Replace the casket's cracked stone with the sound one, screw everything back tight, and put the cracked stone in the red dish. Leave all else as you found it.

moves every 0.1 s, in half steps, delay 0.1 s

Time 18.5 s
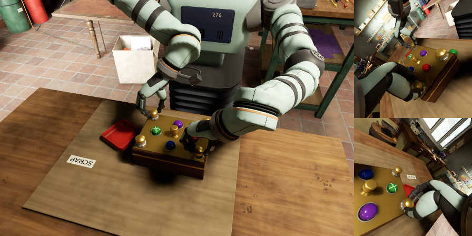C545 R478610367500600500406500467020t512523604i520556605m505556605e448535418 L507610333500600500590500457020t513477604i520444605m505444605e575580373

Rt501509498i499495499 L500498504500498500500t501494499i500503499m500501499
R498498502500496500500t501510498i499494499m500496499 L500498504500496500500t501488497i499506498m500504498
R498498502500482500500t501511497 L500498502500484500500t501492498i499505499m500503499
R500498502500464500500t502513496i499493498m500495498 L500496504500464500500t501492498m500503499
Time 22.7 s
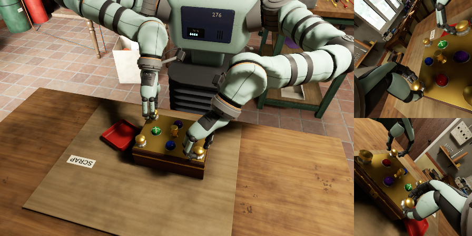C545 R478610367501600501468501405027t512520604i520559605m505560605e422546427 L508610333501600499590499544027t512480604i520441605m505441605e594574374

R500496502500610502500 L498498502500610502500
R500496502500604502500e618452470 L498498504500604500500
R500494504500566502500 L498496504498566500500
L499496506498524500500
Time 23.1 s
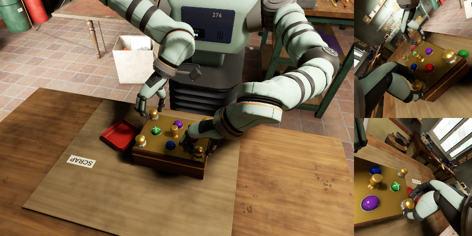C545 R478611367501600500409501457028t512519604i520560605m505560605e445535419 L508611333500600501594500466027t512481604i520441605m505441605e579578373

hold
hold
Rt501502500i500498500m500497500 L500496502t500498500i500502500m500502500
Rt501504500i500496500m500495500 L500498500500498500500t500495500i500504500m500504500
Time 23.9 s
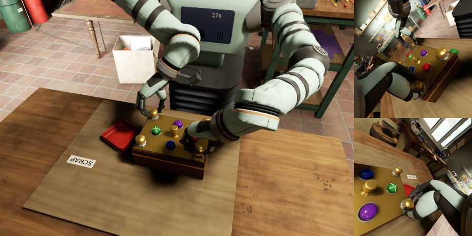C545 R478610367500600500406500466021t513522604i520556605m505555605e449533418 L507610333499600500590501457021t512477604i520444605m505444605e576578373

R500498502500484500500t501511497i499496498m500495497 L500498504500482500500t502487496i499506498m500505498
R500498504500464500500t501516496i499494498m500493497 L500496504500464500500t502485495i499507498m500506497
R500498504500432500500 L502496504500434500500t502487496m500506498
R500498504500406500500i499493499m500493498 L500496504498406500500t502487496
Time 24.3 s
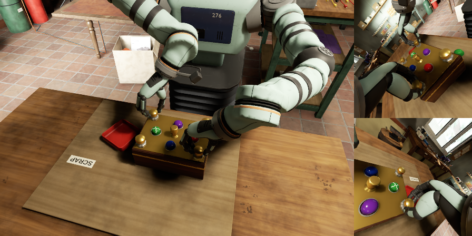C545 R478610367500600501412500453018t513524604i520555605m505554605e445534419 L507610333500600500596500471018t512476604i520445605m506445605e581578373

R498496502500394498500 L500496504498392500500t502486496i499508498m499507498
R498498502500390498500i499493498 L500496504500390502500
R498498502500390498500m500492497 L498496504500392502500
R500498504500390498500 L498496502500390500500t503485496
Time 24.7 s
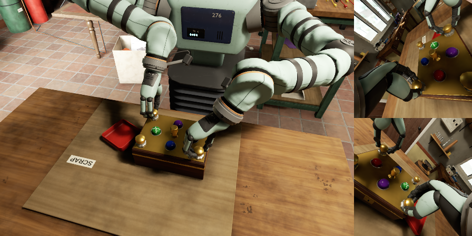C545 R478610367500600501468501405017t513524604i520555605m505554605e424545426 L508610333501600500589499545018t512475604i520445605m505445605e595573374

R500498504500390498500 L498496502500390500500
R500498502500390498500 L498496502498390500500
R500498502500390498500 L500496502498390500500
R500498502500390498500 L500496502498388498500
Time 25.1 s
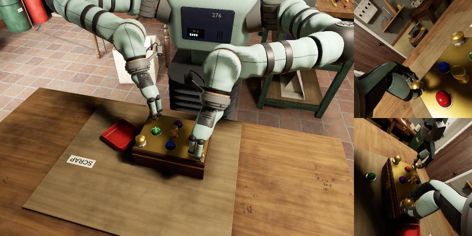C545 R478610367499600501549501413017t513525604i520555605m505555605e411556435 L507610333500600501528499596017t511476604i520445605m505446605e587563374

R500498502502390498500 L498496500500388498500e387458517
R500498502502390498500 L498496500500390498500
R502498502500390498500 L500496500498390498500
R502498502500396498500 L500496500498396498500t505484495
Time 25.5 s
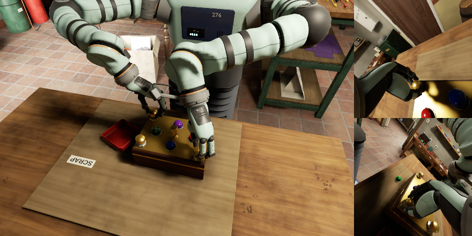C545 R478610367499600501597501477017t513525604i520555605m505555605e413567429 L507610333499600501447499585017t511476604i520446605m505446605e566554377

R502498502500434500500 L500494502500436498500
L500494502500478498500
hold
hold
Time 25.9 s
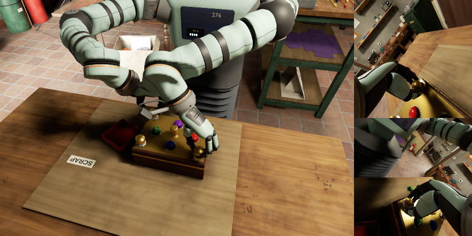C545 R478610367500600500596500526017t513525604i520555605m505555605e421571422 L507610333500600500413500550017t510476604i520446605m504446605e551554382

R500498504500500500500 L502498502500500500500t507485495
hold
hold
hold
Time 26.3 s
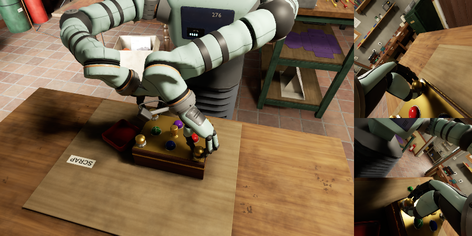C545 R478610367501600500596499527017t513525604i520555605m505555605e421571422 L507610333500600499413500549017t511476604i520445605m504446605e551554382

R502498502500504502500t501511497i500495499m500493498 L500496500500504500500t505487496i499506498m500505498
R502498502500510502500t500505499i500498500m500497499 L502496500500510500500t502494499i499503499m500502499
R502498502500520500500t500499500i500501500m500501500 L502496500502520500500t500501500i500499500m500499500
R502498502500534500500m500501500 L500496500502534500500
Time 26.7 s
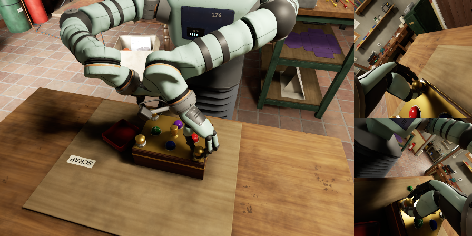C545 R478610367500600500597500523018t512524604i520555605m506555605e421571422 L507610333500600499415500552018t512476604i520445605m504446605e552553381

R500498502500564502500t501499500i500502500m500502500 L502496502500564500500t500501500i500498500m500498500
R500498502500594502500t501498500i500503500m500502500 L502496504500594500500t500502500i500498500m500498500
R502496504498608500500m500502500 L504496504500608500500t500503500i500497500m500497500
R502496504498610500500i499502500m500502500 L504496504500610500500i500498500
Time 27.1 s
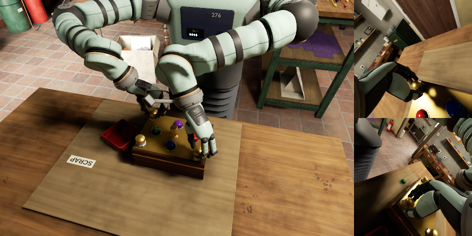C545 R478610367499600501597501477023t513522604i520558605m506557605e413568429 L507610333500600500447500585022t512478604i520443605m504443605e565553377

R502496504498610498500i499501500 L504496502500610500500
R504496502498610498500t500499500i500499500 L504498500502610500500i500499500m501499500
R504496502500610500500i500499500e529444485 L504498500502610500500t501500500
R502496500500610500500t500499500i501500500 L504498500500610500500
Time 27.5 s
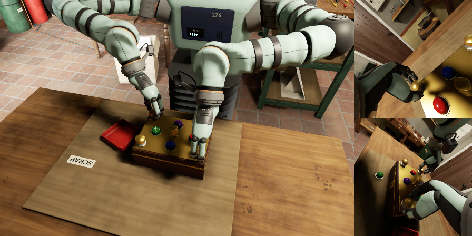C545 R478610368500600501549501413026t513521604i519559605m506559605e411556435 L507610333501600500527500596027t512481604i520441605m504441605e587562374

R502496500498610500500t500499500i500501500 L502498500500610502500t501500500
R502496500498610502500t500499500 L502498500502610502500
R500496500500612502500 L502498500502610502500
R500496502500612502500 L500498500500610502500
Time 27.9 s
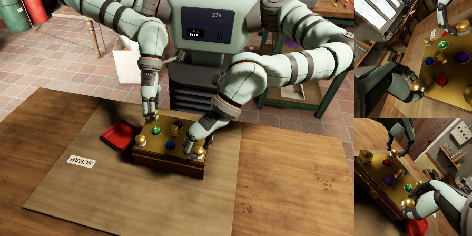C545 R478610367501600501469501405027t513520604i520559605m506559605e423545427 L508610333501600500589499545027t513481604i520441605m505441605e595572374

R500496502500610504500 L498498502500610502500
R500494502500604504500 L498496504500604500500
R500494504500566502500 L499496506498566500500
hold
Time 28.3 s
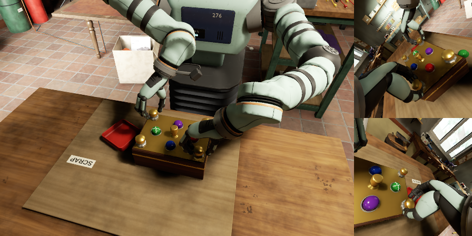C545 R478610367500600500409500458027t513520604i520559605m506559605e446534419 L508610333500600500594500466027t513481604i520441605m505441605e580577373

hold
L500496504500500498500
R500496502500500500500
hold
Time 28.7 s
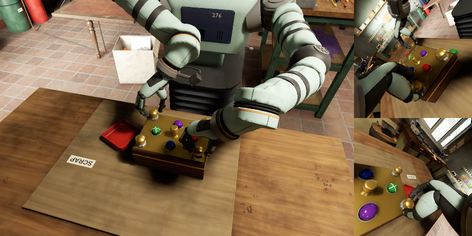C545 R478610367500600500406500467027t513519604i520559605m506559605e449533418 L508610333500600500590500457027t513481604i520441605m505441605e577577373

hold
R500498502
hold
R500498504
hold
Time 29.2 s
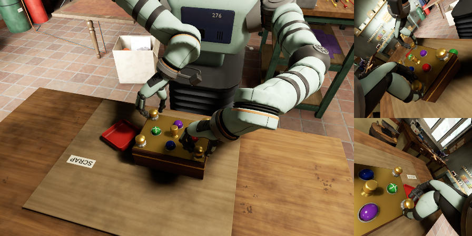C545 R478610367500600500406500467027t513519604i520559605m506559605e449533418 L508610333500600500590500457027t513481604i520441605m505441605e576577373

R498498502
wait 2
Rt500504500i500496500m500495500 Lt500496500i500504500m500505500
L498496504500498500500
R500498502500498500500t500504500i500496500m500494500 Lt500496500i500504500
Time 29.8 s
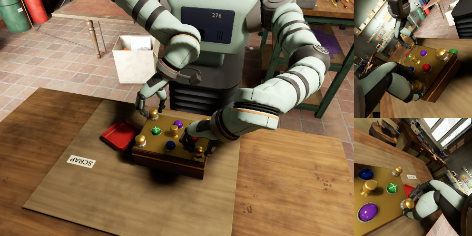C545 R478610367500600500406500467024t513521604i520558605m506557606e449533418 L508610333500600500590500457024t513479604i520442605m505443605e576577373

Rt500499500m500499500 L500498504t500496500i500504500m500499500
R500496504500498500500t500505499m500497499 L500498504500498500500t500495499i499501500m500502499
R500496504500496500500t501512497i500496499m499494497 L500498504500496500500t501490497i499504499m500505498
R500498502500484500500t501516495i499494498m499492496 L502498504500484500500t501489497m500506498
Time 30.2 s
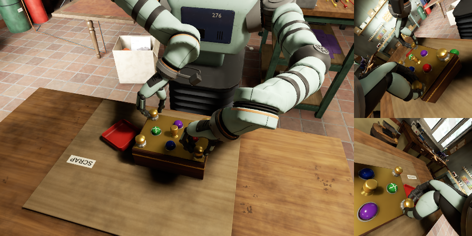C545 R478610367500600500406500465020t513522604i520556605m506555606e449533418 L507610333500600500591500458020t513477604i520445605m505444605e577577373

R500498502500466500500i499493498 L500496504500466500500t501490497
R500498502500434500500t501513497m500493498 L500496504500434500500t502489497i499506498m500507498
R498498502500404500500t500511497i500495499m500494498 L500496502498404500500t502488497
R498496504500392498500 L500496504498392500500i499506498
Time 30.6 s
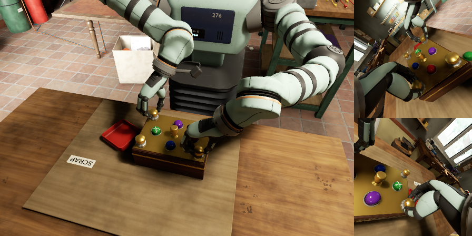C545 R478610367500600501426500433018t513524604i520555605m505555605e441536420 L508610333501600500600499495018t512476604i520445605m505445605e585578373

R498498504500390498500t501512497i499494499m500493498 L500498504500390502500t502486496i499507498m499508497
R498498502500390498500t501514496i499493498m500492497 L500498504500390502500
R500498502500390498500t501515496 L500496504500390500500
R500498504500390498500 L500496502500392500500t503486496
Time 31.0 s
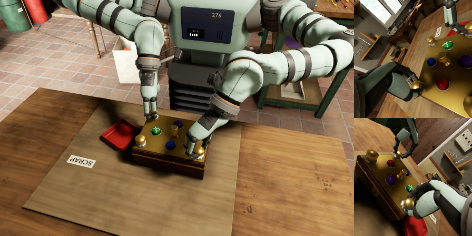C545 R478610367500600501499501400018t514524604i520555605m505554605e419548429 L507610333500600501571499570017t512475604i520445605m505445605e595569374

R500498504500390498500t500514496i499493498 L500498502498390500500
R500498502500390498500 L500498502498390500500
R500498500500390498500 L500496502500390498500e398454510
R500498500500390498500 L500496502500388498500
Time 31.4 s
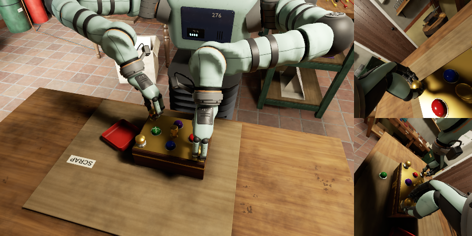C545 R478610367499600501573501432017t513525604i520555605m505555605e410558435 L507610333499600501497499600017t513475604i520445605m505445605e583559374

R502498502502390498500 L500496502500388498500
R502498502502390498500 L500496502500390498500
R502498502500396498500 L500496502500398498500
R502498502500436500500 L500496502500436498500
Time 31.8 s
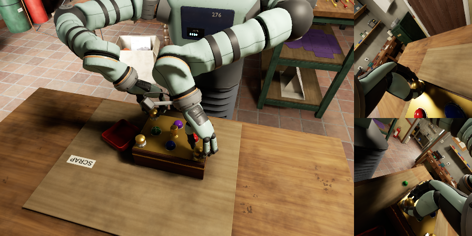C545 R478610367500600500600500507017t513525604i520555605m505555605e416569426 L507610333499600500424499565017t513476604i520446605m505446605e560552379

R504498502500478502500 L500496504
Rt500511497 L500496504500496498500
R502498504t499510497i499494498m501493497
R500498504500500500500t499509497m501494498
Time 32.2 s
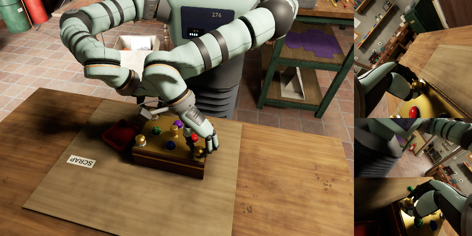C545 R478610367500600500596500526017t513524604i520555605m505554605e421571422 L507610333500600500413500549017t512475604i520445605m504446605e550553382

Ri499495499
R500498502t501508498i499497499m500495499 Lt502489497i499505499m500505499
R500498502500504500500t500503500i500499500m500498500 L502496504500504500500t500496499i500502499m500502499
R500498502500510500500t500499500i500501500m499500500 L502496504500510500500t500501500i500499500m500499500
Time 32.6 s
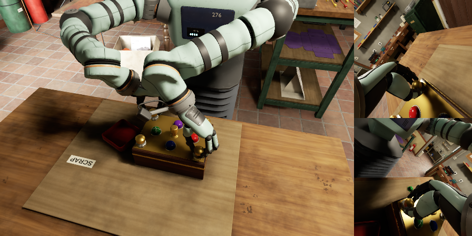C545 R478610367500600500597500526018t512524604i520554605m506555606e421571422 L507610333500600500413500550017t512475604i520445605m504445605e550553382

R500498502500520500500t500499500i500501500m500501499 L502498504500518500500t500501500i500499500
R500498504500532500500t500498500i500502500m500502499 L502498504500532500500t500502500i500498500m500498500
R500498504500564502500t501498500i500502500e465484534 L502498502500564502500t500502500i500498500m500498500
R500498502500594502500t501497500i500503500m500502500 L502498502500594502500t500502500i500498500m500497500
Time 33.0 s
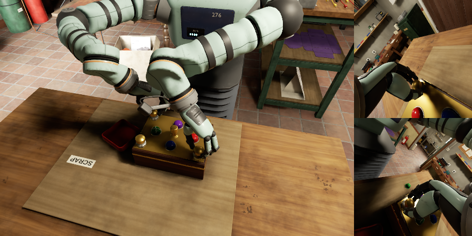C545 R478610367500600501600500505022t512522604i520557605m506557605e418571424 L507610333500600500426500567022t513478604i520443605m504443605e555552381

R502496502498608500500 L504496504500606500500
R502496502498610500500 L504496504500610500500t500502500
R504494504498610500500m500501500 L504498502500610500500
R504496504498610498500i500499500 L504498500500610502500m501500500
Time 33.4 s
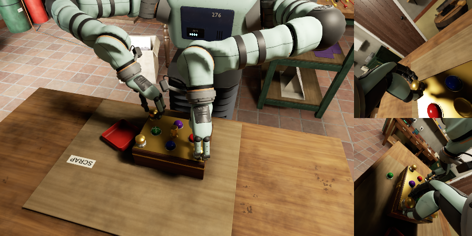C545 R477611368499600501573502431027t512519604i520559605m506559605e410561434 L507610334501600500497500600026t513480604i520441605m504441605e577556375

R502496502500608498500 L504498500502610502500t500501500m501500500
R502496500500610500500 L504498500502610500500i500499500
R502496500498612500500e570444453 L502500500500610500500
R502496500498610502500 L502500500500608502500
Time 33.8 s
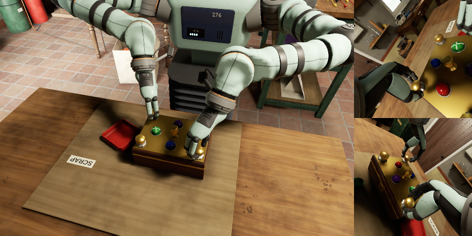C545 R478611368501600501499501400027t513519604i520559605m506560605e415549432 L507610333501600500572499570027t512480604i520441605m505441605e593566374

R500494500500610502500i500501500 L502498502502608502500
R500496500500612502500 L500498502502610502500
R500496502500612502500 L498498502502610502500m500499500
R500496502500604502500 L498498502500604500500
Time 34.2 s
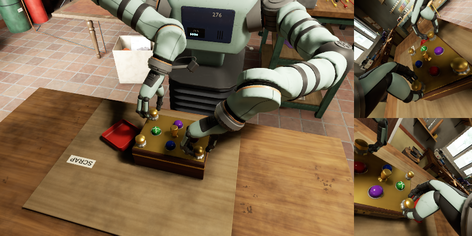C545 R478610367501600500425501434027t513519604i520559605m506560605e435537422 L508610333500600500600500495027t512481604i520440605m505441605e590575373

R500496504500564502500 L498496504498566500500
R500494504500522502500
L499496506
R502496504
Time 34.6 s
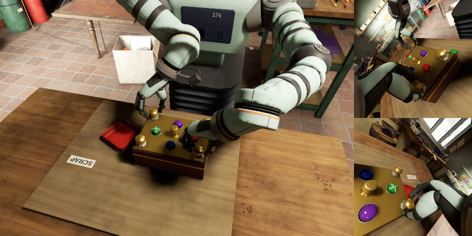C545 R478610367500600500406500467027t513519604i520559605m506560605e450532419 L507610333499600500590501457028t512481604i520440605m505440605e577576373

Rt500502500i500497500m500497500 L500498504500500500500t500498500i500502500m500503500
Rt500505500i500495500m500495500 L500498502500500500500t500496500i500504500m500505500
Rm500495500 Li500504500
Rt500504500i500495500m500495500 L500496502500498498500t500496500i500505500m500505500
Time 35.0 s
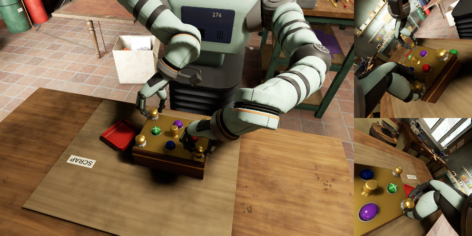C545 R478610367500600500406500467022t513522604i520556605m506557605e450532419 L508610333500600500590500457023t512478604i520443605m505443605e577577373

R498498504500498500500t500501500i499499500m500498500 Lt500499500i500504500m500501500
Rt501508498i499497499m500496498 L500496504500498500500t500497499i499501500m500502499
R500498502500496500500t501514496i499494498m499494497 L502498504500496500500t501492498i499502499m500504498
R500498502500484500500t501516495i499493498m499493497 L502498504498484500500t501489497i499503499m500505498
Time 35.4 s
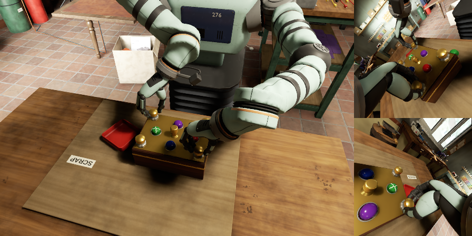C545 R478610367500600500406500466019t513523604i520555605m506555605e450532419 L507610333500600500591500458020t512477604i520445605m505444605e577576373

R500496502500466500500t501516495i499492498m499492497 L500496504498464500500i499504499
R500496504500434500500 L500496504500432500500t501489497i499505498m499507497
R498498504500404500500 L500496502500404500500t502489497i499506498
R498498504500392498500 L500496504500392500500t502487496i499507498m499508497
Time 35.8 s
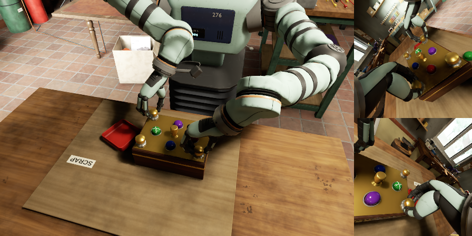C545 R478610367500600500426500433017t513524604i520554605m505555605e442534421 L508610333501600500600499495018t512475604i520445605m505444605e586577373

R498498502500390498500 L500496504500392502500
R500498502500390500500 L500496504498392502500
R500498504500390500500 L500496504498390502500
R498498504502390498500 L500498502500390500500
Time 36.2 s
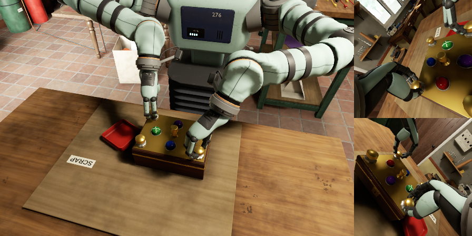C545 R478610367499600501509501400017t513524604i520554605m504554605e416549432 L507610333500600500564500577017t513475604i520445605m504445605e594565374

R498498502502390498500 L500496502500390500500e428450499
R500498502500390498500t499514496i498491497 L500496502498388500500
R500498502500390498500 L500496502498388498500
R500498500502390498500 L500496502500390498500
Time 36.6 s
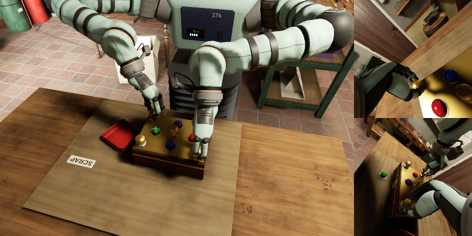C545 R478610367498600500573501432017t513525604i520555605m504555605e410556435 L507610333499600500496500600017t513475604i520445605m504445605e582557374

R500498502502390498500 L502498502500390498500
R502498502502390498500 L502498502500390498500
R502498502502396498500 L500496502500398498500t499487496m501505498
R504498502502434498500 L500496502498436500500
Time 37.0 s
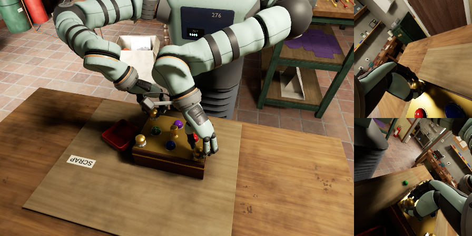C545 R478610367500600500600500507017t512525604i520555605m504555605e416568427 L507610333500600500424500565017t513476604i520445605m504446604e559551379

R504496502 L500496504498478500500
L502496504
L502496504
R502498502500500500500
hold
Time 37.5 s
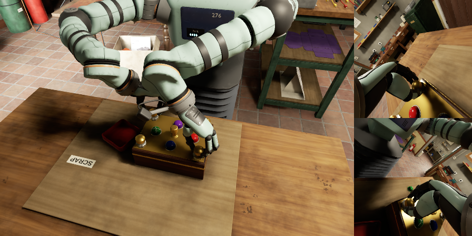C545 R478610367500600500597499526017t512525604i520555605m504555605e421570422 L507610333500600500413500549017t511475604i520445605m505445605e550552382

R502496504500502500500t500507498i499495499m500496499 L502496504500502500500t501494498i499503499m500503499
R502496504500506502500t499500500i500499500m500499500 L502496504500506500500t499500500i500501500m500501500
R502498504500514502500t500499500i500501500m500501500 L502496504500514500500t500501500i500499500m500499500
R502498502500524500500t500499500i500502500m500502500 L502496504500524500500t500502500i500498500m500498500
R500498502500548500500t501499500i500503500m500503500 L502498504500548500500t500502500i500498500m500497500
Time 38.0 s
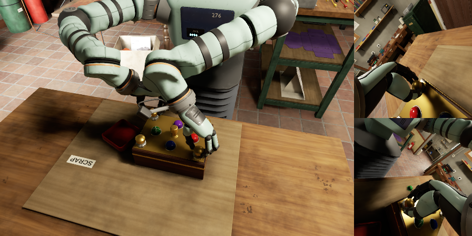C545 R478610367500600501598500521020t511523604i520555605m504556605e420569423 L507610333500600500416500554020t511477604i520444605m505444605e552551382

R500498502500580500500t501498500i500503500m500503500e458478544 L502498502500580500500t500502500i500498500
R502496504498602500500i500503500 L502498504500602500500
R502496504498608500500 L504496504502608502500
R502496502498608500500t500499500 L506496501502608502500t501501500i500499500
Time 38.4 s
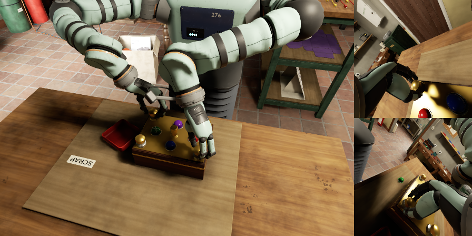C545 R477610367499600501594501467025t512521604i520559605m504559605e412564431 L507610333501600500457501590024t511479604i520442605m505441605e567552377

R504496502500606500500t500499500 L504498500500606502500
R504496502500606498500m501500500 L504500500500606502500
R502496502498608500500t500499500 L504498502500608500500t500501500
R502496500498610500500 L502498502500610500500
